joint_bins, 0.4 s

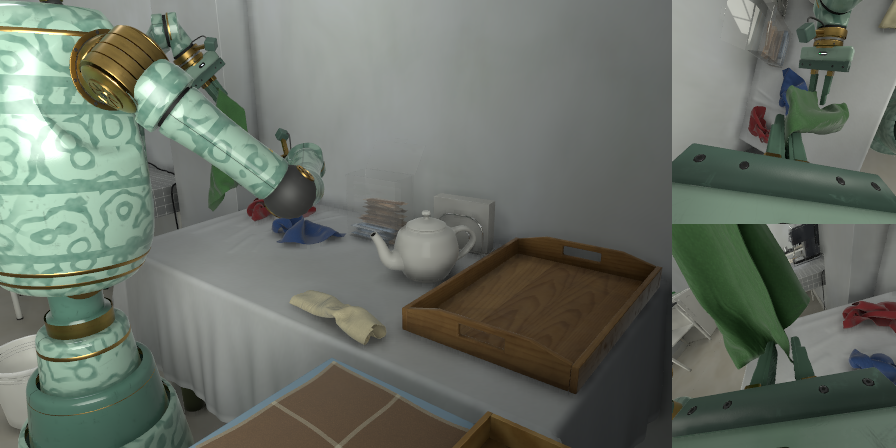R joints 45 29 -55 88 129 -62 -52, 457 14 190, -7 95 -30, 99 5 -9, 21. L joints 86 33 -64 127 104 -117 35, 452 66 374, 50 -26 -83, -86 -6 -50, 2. Torso joints 346. Base. Camera -338 -1048 495, 68 66 -31, 68 -73 -5

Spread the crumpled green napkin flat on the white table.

127 128 127 131 125 131 129 13 128 128 128 128 128 128 128 0 128 128 128 128
